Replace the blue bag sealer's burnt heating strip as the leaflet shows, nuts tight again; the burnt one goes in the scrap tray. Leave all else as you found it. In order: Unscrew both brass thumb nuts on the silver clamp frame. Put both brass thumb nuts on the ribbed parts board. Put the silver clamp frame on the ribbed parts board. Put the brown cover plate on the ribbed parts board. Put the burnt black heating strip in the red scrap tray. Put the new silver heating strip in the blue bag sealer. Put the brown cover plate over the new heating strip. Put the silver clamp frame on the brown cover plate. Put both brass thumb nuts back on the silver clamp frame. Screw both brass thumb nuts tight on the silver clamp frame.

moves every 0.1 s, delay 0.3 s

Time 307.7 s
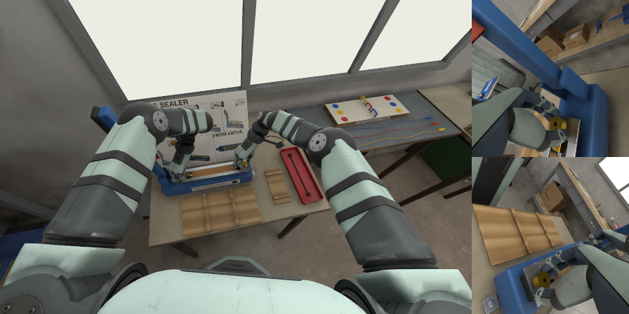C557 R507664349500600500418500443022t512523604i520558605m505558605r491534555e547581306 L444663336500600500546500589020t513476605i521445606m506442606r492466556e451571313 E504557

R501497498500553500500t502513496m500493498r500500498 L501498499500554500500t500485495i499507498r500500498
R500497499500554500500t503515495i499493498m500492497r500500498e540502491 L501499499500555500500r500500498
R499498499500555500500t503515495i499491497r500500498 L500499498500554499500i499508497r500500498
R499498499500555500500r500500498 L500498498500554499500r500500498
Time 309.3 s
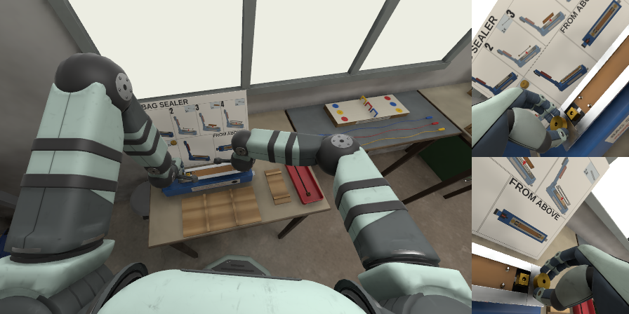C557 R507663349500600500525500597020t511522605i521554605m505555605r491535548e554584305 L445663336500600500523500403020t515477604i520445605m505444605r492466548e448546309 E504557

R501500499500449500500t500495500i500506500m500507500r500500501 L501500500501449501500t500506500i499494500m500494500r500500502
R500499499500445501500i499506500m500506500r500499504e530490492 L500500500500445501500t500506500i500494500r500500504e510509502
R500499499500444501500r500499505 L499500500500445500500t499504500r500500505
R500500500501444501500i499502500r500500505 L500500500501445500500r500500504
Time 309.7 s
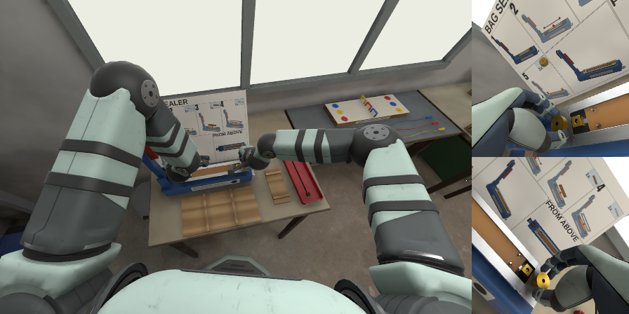C557 R507664349501600500461501592025t512520604i521558605m505558605r491535549e569576304 L444663336500600500578500438026t514480604i519442605m505441606r492466549e457550309 E504557

R499500500501444501500r500500503 L499500499500445500500r500500503
R499500499500444500500 L499500498500446500500
R500500499500445500500t500502500i500499500m500498500r500500501 L499500498500447500500t500498500m500502500
R500500499500448500500t500506500i500495500m500495500 L499500498500449500500t500494500i500504500m500505500
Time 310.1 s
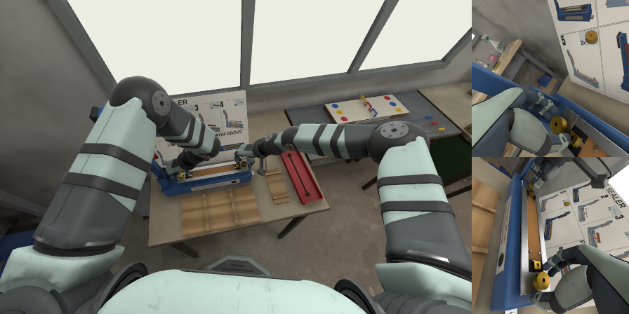C557 R507664349500600500405500532033t512517604i520562605m505562606r491534554e570573303 L444663337500600500598500517033t513484604i520438605m505438606r492466554e456558311 E504557

R500500498499451500500t500509500i500492500m500494500 L499500498500451500500t500491500i500507500m500509500
R500498497499465500500t500504500i500495500m500494500 L499499498500466500500t500496500i500510500m500506500
R500498497500485500500t500504500i499500500m500494500 L500500498500485500500t500496500i500504500
R502499497500497500500t500501500i499499500m500499500 Lt500497500i500504500m500500499
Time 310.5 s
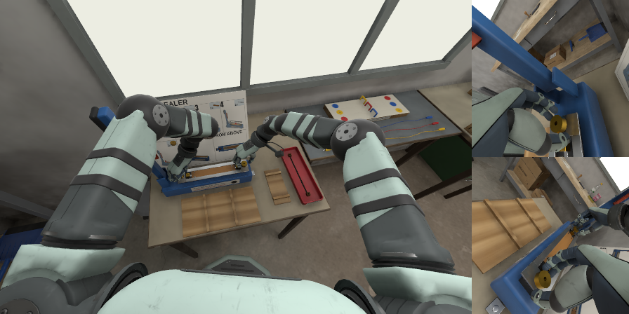C557 R507664349500600500411500455024t513521604i520558605m505558606r491534555e551578306 L445663336500600500557500582025t513479604i520441605m505442606r492466555e452569313 E504557

R502500497t501507498i499496499m500498498r500500499 L502500498500501500500i500499500
R502501498500514500500t501511497i500493499m500496498r500500497 L501500498500515500500t500497499i499502499m500504498
R501501498500536500500t501512496i500493498m500494497e540486501 L501500498499536500500t500491497i499506498m500508497r500500498
R501499497500549500500t501510497m500495498 L501499498500549500500t501485495i499510497m500510497
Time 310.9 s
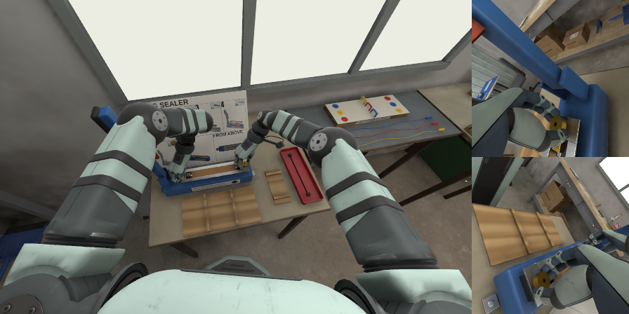C557 R507664349500600500418500443020t512524605i520557605m505556606r491534555e546581306 L445663337500600500545500589020t513476605i520445606m505442606r492466555e452572313 E504557

R501498497500553500500t502511497r500500498 L501498498500553500500t500485495r500500497
R500498498500555500500t504512496r500500498 L501498498500554500500
R499498498500555500500t504514496i498493498m499493498r500500498e530506492 L500498498500555500500r500500498
R499498499500555500500i498492498r500500498 L500498498500555499500r500500498
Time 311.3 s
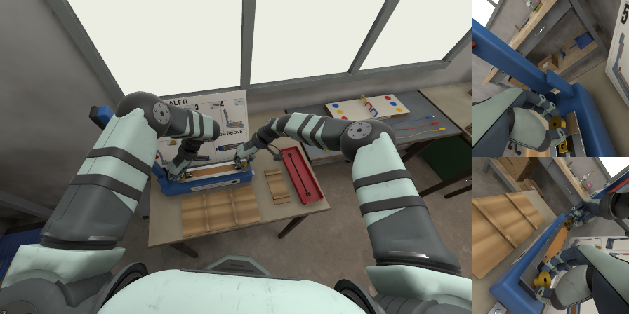C557 R507664349500600500400500504018t511525604i521555605m506555605r491534552e566575304 L444663336500600500590500543017t514475604i520446605m505445605r492466553e455562312 E504557

R499498499500555500500t504514496r500501498 L500498498500554499500i498507498r500500498
R499498499500555500500r500501498e487512503 L499499498500554500500
R499499499500555500500 L499499498500555500500t499486495r500500498
R499499500501551500500 L499498498500551500500
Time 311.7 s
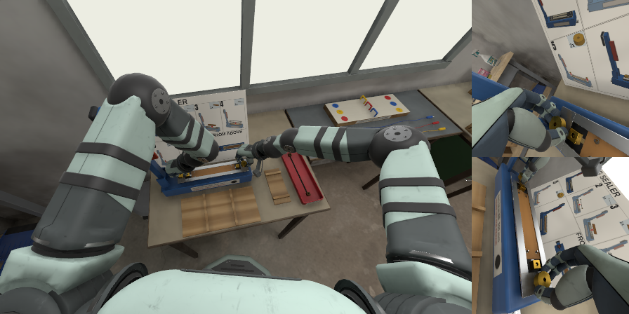C557 R507664349501600499437501578017t512525604i520556605m505554605r491534550e574576302 L444663336500600500592500461017t514475604i521447605m505445605r492466550e458552309 E504557

R499498501501544499500i498491497r500501498 L498499498500543500500
R499498501500539499500 L498499499500538499500t498486495r500499499
R499499500500528500500 L498498499500528500500
R499498500501513500500t502516495i499493498m501496498 L498498500501513500500
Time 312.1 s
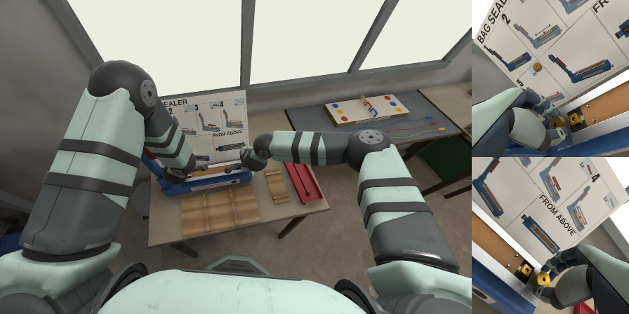C557 R507664349500600500507500600017t513524604i520555605m505553605r491535548e560583305 L445664336500600500540500408017t515475604i520446605m505445605r492466549e452548309 E504557

L499498500r499499499
hold
R500499500m500496498
R500498500t501507498i500497499m500498499 Lt499493498i500503499m500504499
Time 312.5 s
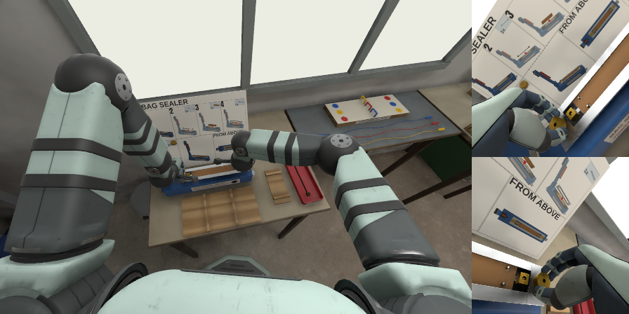C557 R507664349500600500532500595018t512524604i520555605m505553605r491536547e552586305 L445663336500600500515500401017t514475604i520447605m505445605r492465548e445546309 E504557

Rt499500500i499500500m499500500 Lt501500500i500499500m500499500r501501501
R500497500500490500500t500499500i500501500m500501500e509490501 L499498499500490500500t500501500
R500498500500475499500 L499498499499474500500m500499500
R501499499500465500500t501500500i500502500m500501500 L501498499500465501500t499500500i500499500m500499500
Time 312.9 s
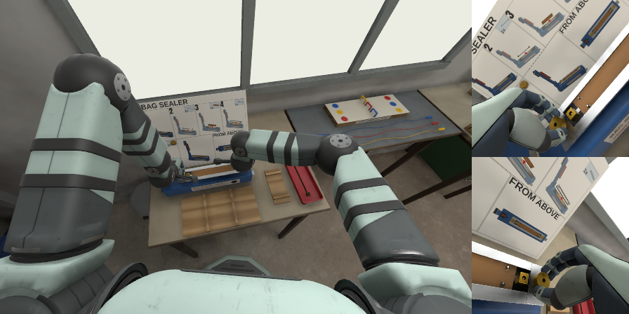C557 R507664349500600500532500595019t512523604i520555605m505554605r491536547e552586305 L445663336500600500516500401018t515476604i520446605m505445605r491465547e445546309 E504557

R502500498499457500500t500500499i500502500m500502500 L502498500501457501500t499501500i500499500m500498500e530511500
R502500498499450500500t500496500i500505500m500506500r500500501 L501499500501450501500t499504500i500494500m500495500
R501499499500446501500t500495500i500505500m500506500r500499504 L500499500500446501500t499506500i500494500m500495500r500500504
R499498499501444501500t500500501i501500500m500499500r500498509e519494495 L500500499500445500500t498500500i499500500m500501500r500501507e506509502
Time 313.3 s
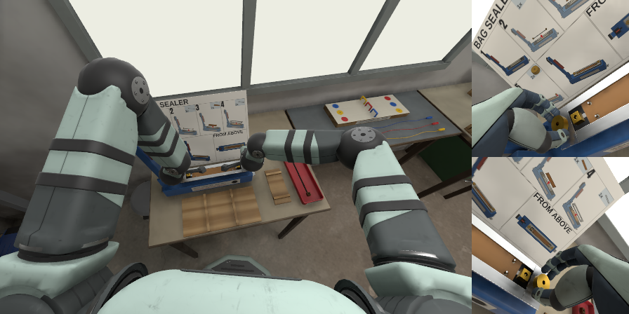C557 R507663349501600500484500599023t513521604i519557605m505556605r491536547e566578305 L445663336501600500561499421022t514478604i520444605m505443605r492465548e455548309 E504557

R499499499501444501500t500506500i500496500m500496500 L499500499500445500500t499495500i500504500m500505500e500521506
R500500499500445501500i500493500 L499500499500446501500t499494500
R499500500500461501500t500507499i500496500m500495500 L499501498500462500500t500495500i500505500m500505500
R499500499500484500500t500503500i500499500m500499500 L500501498500485500500t500496500i500505500m500501500
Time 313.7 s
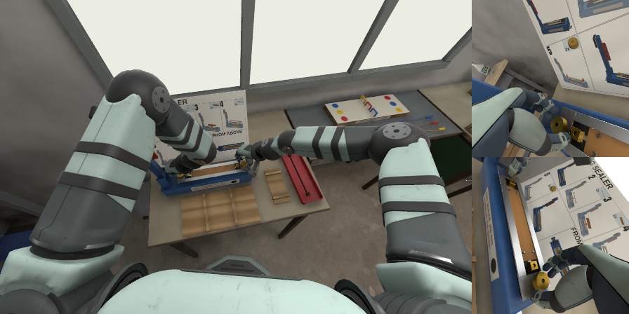C557 R507663349501600500416500555026t513520605i520559605m505558605r491534554e573574303 L444663337500600500600500492026t513480604i520442605m505442605r492466554e457555310 E504557

R500500498t501509498i500498499m500497499r500500499 L500500498t500499500i499500500m500502499
R501500497500501500500t501516495i499494498m500495497r500500497 L501500498500501500500t501490497i499502499m500505498r500500499
R500500498500517500500 L500500499500517500500t501485495i499505498m499508497r500500497
R499500499499539500500t502515495i499492498m500492497 L499500499500540500500i499507498
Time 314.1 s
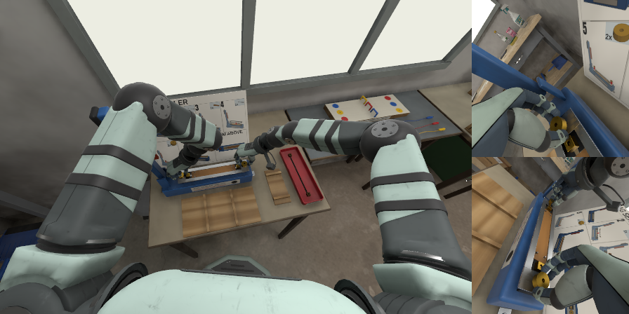C557 R507664349500600500402500522020t513523605i520556605m505555605r491534555e570574303 L445663336500600500596500526020t513477605i520446606m506443606r492466555e457559311 E504557

R499499498500552500500t503517495i499491498r500500498e509507497 L499499498500551500500i499507498m500509497
R499499498500555500500t503519493m499491497r500500498 L499499498500554499500t500486496r500500498
R499500499500555500500t504520493i498490497m499490496r500500498e484512504 L499499499499555499500t500484495i499508498m500510497r500500498
R499500500500555499500r500500498 L499499499500555500500t500482494i499509497m500511496r500500498
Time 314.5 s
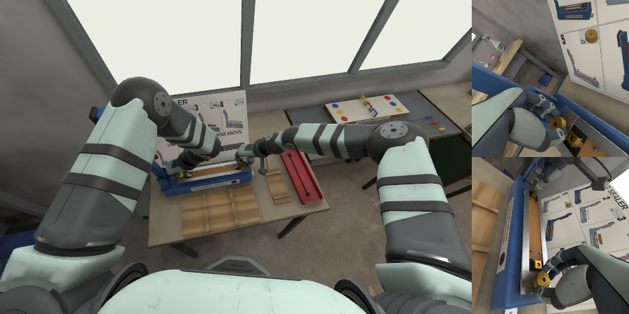C557 R507664349500600500425500566018t512525604i520555605m505555605r491534552e573575302 L444664336500600500597500477017t514475604i520446605m505444605r492466552e458554310 E504557

R499500500500550499500r500500498 L499500499500549500500t500481493i499509497r500500498
R499500501500543500500m500491497r500501498 L499500499500542499500r500500498
R499499501501538500500 L499500499500537499500
R500499500501526499500 L499499499500524500500t499481493r499499499
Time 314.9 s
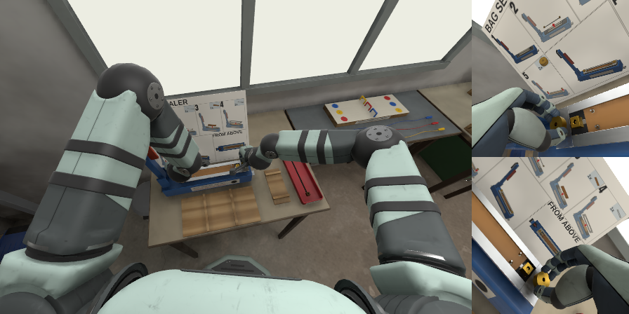C557 R507664349500600499495501600017t512525604i520555605m505554604r491534550e563580305 L445664336500600500550500414017t514475604i520447605m505445605r492466550e455548309 E504557

Rm500492497r500501498 L499499500500509500500
L500499500500502500500
R501500500500501500500 Lr500499499
Rt507521493 Lt498482494i499508498m499510496
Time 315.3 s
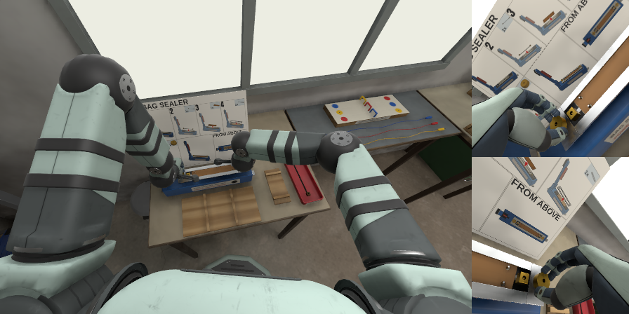C557 R507664349500600500532500595017t510525604i520554605m505554605r491535548e552584306 L445664336500600500516500401017t514475604i520446605m506445605r491466548e447546309 E504557

Lt497487496i499505499m499507497r500499499
Lt497486495i499506498m500508497r500499499
Rt504513496i499495498m500495498 Lt498491497i499504499m500505498
Rt500502500i500499500m500499500 Lt500498500i500501500m500501500r500501500
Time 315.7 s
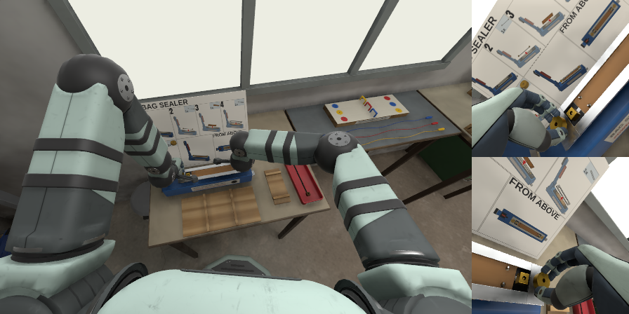C557 R507664349500600500532500595017t511525604i520554605m505554605r491536547e551584306 L445664336500600500516500401017t514475604i520446605m505445605r491465547e446546309 E504557

Rt499500500i500501500m500501500 Lt501500500i500499500m500499500r500501501
Rt499500500
Rt500500499i500501500m500501500 Lt500500499i500499500m500499500
Ri500502500m500502500 Li500498500m500498500
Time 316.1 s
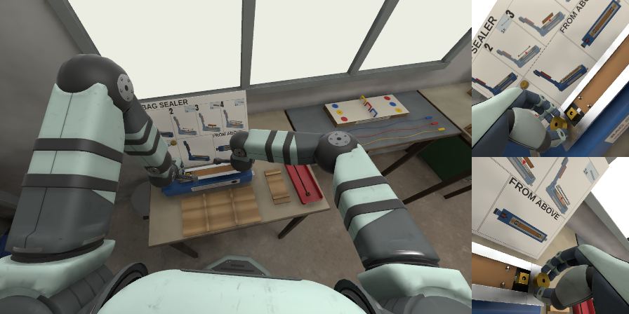C557 R507664349500600500532500595020t510522605i520555605m505555605r491536547e551584306 L445663336500600500516500401020t514477605i520446605m505444606r491465547e446546309 E504557

Rt501497499i500504500m500504500 Lt499503500i500495500m500496500
R500499499t502492500i500508500m500507500r500499503 Lt498508500i500492500m500493500r500501503
Rt503492500i500506500r500498505 Lt498508500i500494500m500495500r500501505
Rt502496500r500498506 Lt499505500r500501505
Rt501500500m501502500r500499505 Lt499501500r500500504
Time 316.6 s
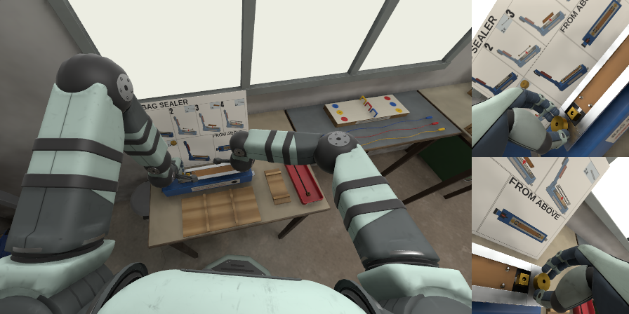C557 R507664349500600500532500595028t510519604i520560605m505559605r491535547e550584305 L445664336500600500516500401028t514481604i520441605m505440606r491465548e446546309 E504557

Rr500500504 Lr500500503
Ri500501500 Lt499498500m500501499
R501498499t501506500i500498500m500498500 Li500501500
R501498499500494500500t500500501i500501500m500500501e505493501 L501498499500494500500t500499500m500501500r500500501
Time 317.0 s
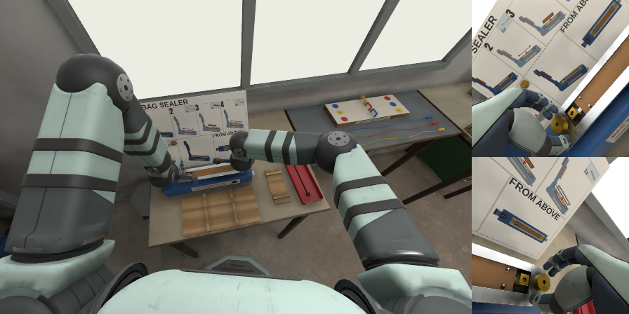C557 R507664349500600500532500595035t512515604i520563605m505563605r491533554e550584305 L445664336500600500516500401035t513485604i520437605m505437606r491466554e446546309 E504557

R501499499500479500500t500502500i500499500m500499500 L501498499500480500500
R501499498500467500500t500498500 L501499499500468500500
R503499498500460500500t500503500i500498501m500497500 L502499499500460501500t500497500i500502500m500502500
R502499498500452501500t500506500i500495500m500494500 L501499499500452501500t500494500i500506500m500506500
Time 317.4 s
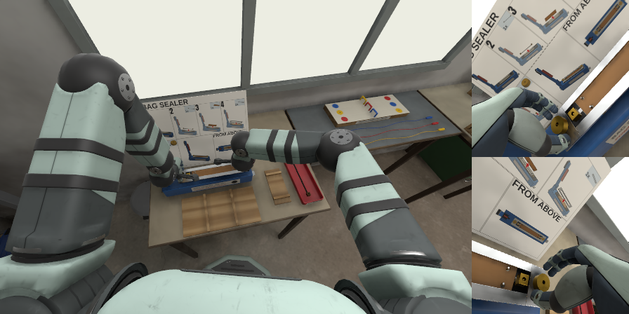C557 R507664349500600500519500598033t512517605i520563605m505563605r491534555e556581306 L445663336501600499529499404033t512484604i520438605m505438605r491466555e450546309 E504557

R500499498500457501500t500510500i500491500m500491500 L500499499501457501500t500491500i500509500m500505500
R499499499501477501500t500504500i500495500m500495500 L500501499501477501500t500496500i500504500m500505500
R499500500t500503500i500496500m500495500 L499502499t500496500i500505500m500505500
Rt500503499i500499499m500499499 L499501499500499500500t500499500i499501500m500502500
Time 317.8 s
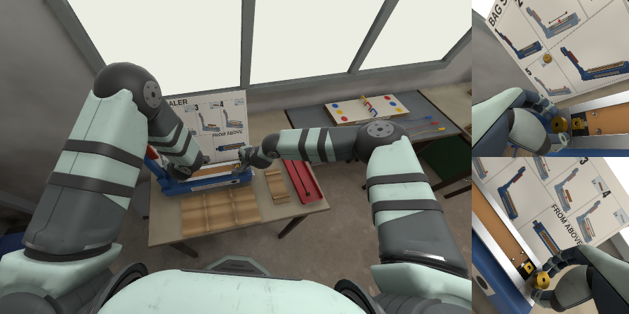C557 R507664349501600500457501590022t513523604i520558605m506557605r491534555e569574304 L444663336500600500581500441023t513479604i520443605m505442605r491466556e457550309 E504557

R499501498500510500500t501513496i499495498m500495498r500500498 L499501499500510500500t501489497i499505499m500504498r500500498
R500501499499532500500t502521492i499492497m499492496e481513504 L500501498499533500500t502480493i498508497m500507496
R499500499499545500500t503521492i499490497m499490496r500500497 L500500498500546500500t502478492i499510497m500509496r500500497
R499500500500545500500t505521493m499489496 L499500499500544499500i499511496m500511496
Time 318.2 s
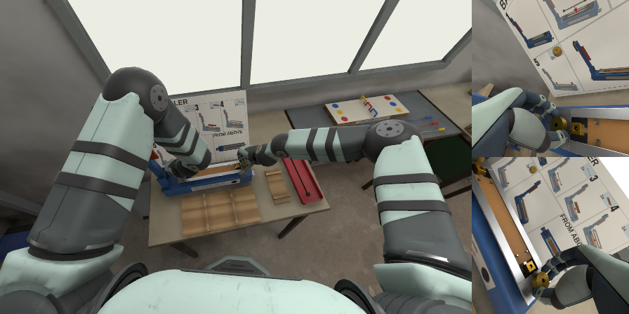C557 R507664349500600500457500590019t512524604i520556605m506555605r491534555e570574304 L445663336500600500580500441019t513477604i520446605m505445605r491466555e458551309 E504557

R498500501501541499500t506519493i498490497r500500498 L499500499500539499500r500500498
R499499500501530499500t508520493m500491496r500500498 L499500500500529500500i498511496r500500498
R499499500500514500500t510520493r500500498 L500499500500513500500r500500498
R500499500500505500500
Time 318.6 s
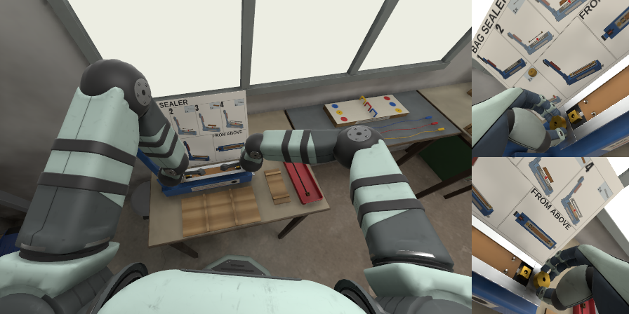C557 R507665349500600500520500598015t507526603i521554604m505553605r491534552e554582306 L445664336500600500528500404016t514475604i521447605m505445605r491466552e449547310 E504557

Rt512520493r500501498 Lt499479492m499509497r500499498
R500499500
Rt512521492r500501498
L500500500500501500500i498510497r500499498
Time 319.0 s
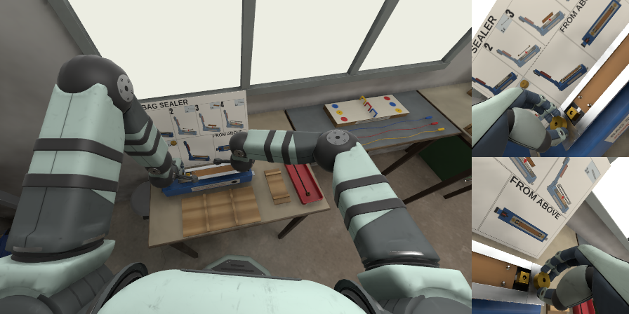C557 R507664349500600500532500595015t507526603i520554604m505553605r491534550e549583306 L445664336500600500516500401017t514475604i520447605m505446605r491466550e445546309 E504557

L499500500
Rt513521492r500501499
hold
hold
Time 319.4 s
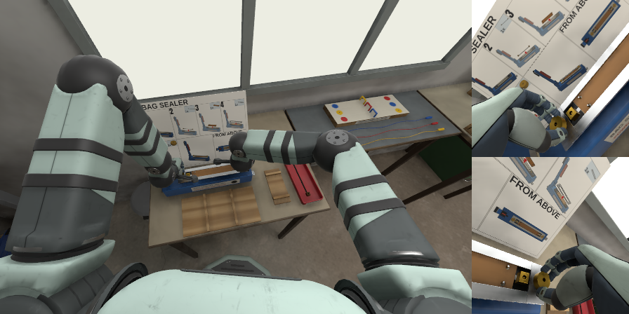C557 R507665349500600500532500595015t508526603i521554604m505553605r491535548e549583306 L445664337500600500516500401016t514475604i520447605m504446605r491464548e445547310 E504557

Lt499489497i499505498m500505498
Lt500499500i501500500m500501500
Lt500501500i500499500m500499500
L499500500
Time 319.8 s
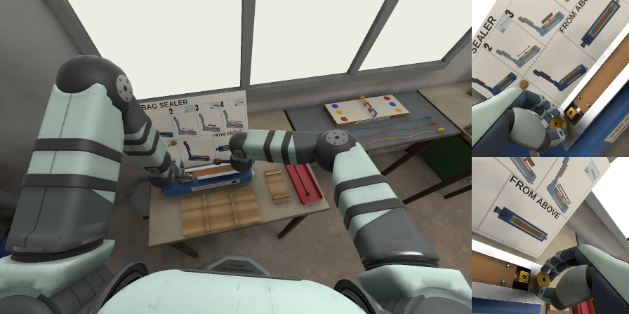C557 R507665349501600500532500595016t510526604i521555604m505553604r491536547e549583306 L444664337500600500516500401019t514477604i520446605m504445605r491464547e445547310 E504557

Rt513521491i497489497 Lt500500499i499499500m500499500
Li500498500m500498500
Lt499504500i500494500m500495500
Lt498507500i500492500m500493500r500501504
Lt498508500i500494500m501494500
Lt499504500r500501505
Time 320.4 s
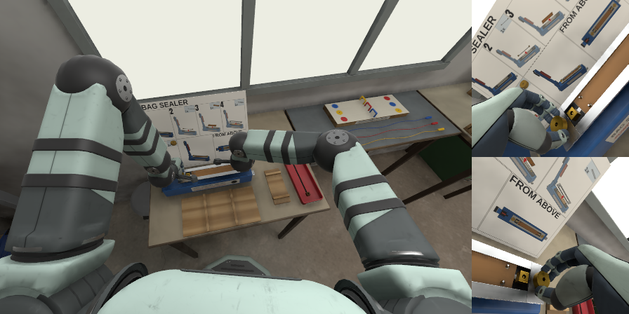C557 R507665349501600500532500595016t511525604i520555605m505553604r491536547e550583306 L444664337500600500516500401022t514478604i520444605m504444605r491464547e445547310 E504557

Lt500501500r500501504
Lr500501504
L500499499t500497500i500501500m500501500
L500498499t500491499i499504499m500504499r501500500
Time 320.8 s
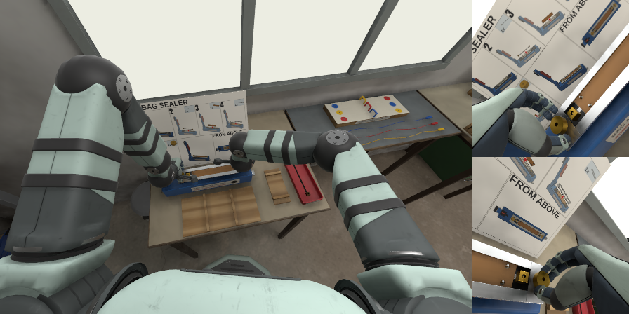C557 R507665349501600500532500595016t511525604i519555605m505552604r491536547e550583306 L444664337500600500516500401036t513485604i520437605m505437605r491466552e445547310 E504557

L500498500500491500500t500497500i500501500m500501500r500500501
L500500500500476500500t500501500
L501500500500466500500t500503501r500500501
L501499500500458500500t500498500i500503500m500503500
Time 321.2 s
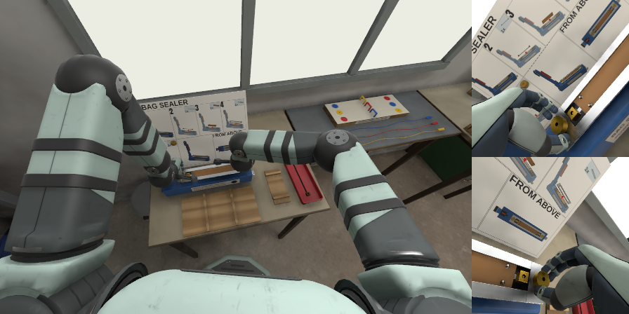C557 R507665349501600500532500595016t511525604i519555605m505552604r491536547e550583306 L444664337500600500518500402029t513480604i520439605m505439605r492466555e446546309 E504557

L500499500501451501500t500494500i500506500m500507500
L499500499501461501500t500496500i500507500m500510500
L499501499500482501500t500496500i500504500m500505500
L499501499t500502500i500504500m500499500
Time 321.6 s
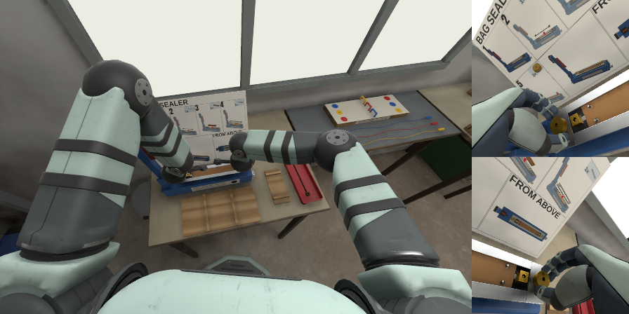C557 R507665349501600500532500595016t512525604i519555605m505552604r491536547e549583306 L444664337501600500567499426028t513481604i520440605m505440605r492466556e456550310 E504557

Lt500495499i500501500m500502499r500500499
L500500499500514500500t501487496i499505498m500507497r500500498
Rt512522492m500493497 L500501499500537500500t501484496i499506498m500508497r500500497
L499500499500546499500t501486496m500508497
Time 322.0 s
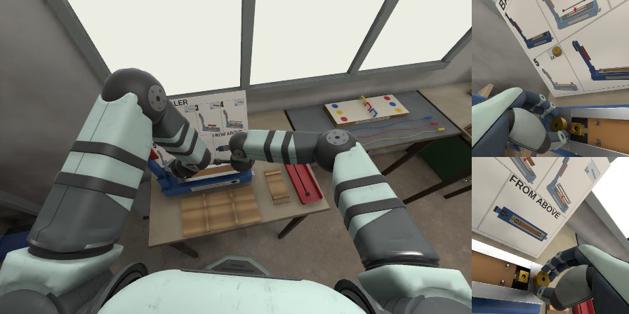C557 R507665349501600500532500595016t512525604i519555605m505552604r491536547e549583306 L444664337500600500584500445022t513479604i520446605m505444605r492466556e457552310 E504557

L499500499500543499500i499506498r500500498
L499500499500538499500t499486496i499507498m500509497r500500498
L500499500500526500500t498485496r500500498
L500499500500511500500t497483495i499508498m500509497r500500498
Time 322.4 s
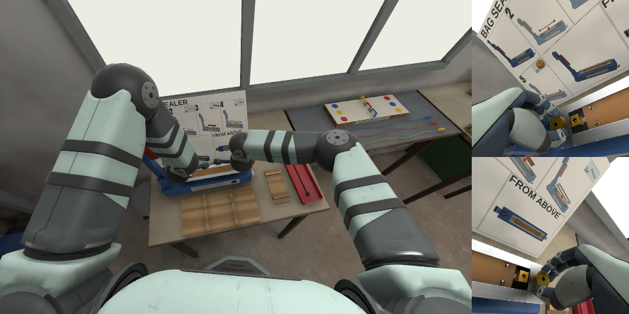C557 R507665349501600500532500595016t512525604i519555605m505552604r491536547e549583306 L444664337500600500545500411017t515476604i520447605m505446605r492466553e450548310 E504557

Lt496480493i499509497m500509496r500500498
Lr500500498
Lt496482494
Lt498492498i499503499m500504499
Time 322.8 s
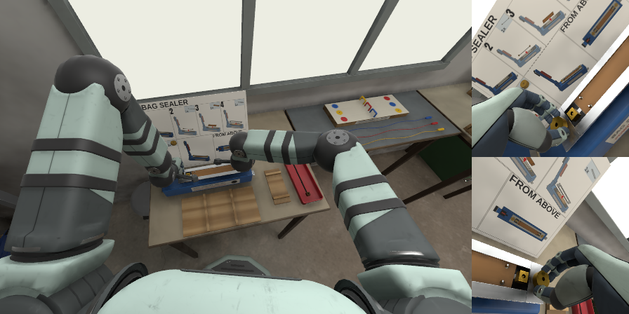C557 R507665349501600500532500595016t512525604i519555605m505552604r491536547e550583306 L445664337500600500516500401016t516476604i520447605m505447605r492466550e444546310 E504557

Lt501500500i500499500m500500501r500500501
Lt500501500m500499500
Li500499500
Lt499500500i500499500m500499499
Lt499501500i500498500m500498500
Lt499506500i500494500m500493500r500500501
L499500499t497508499i500493500m500492500r500500503
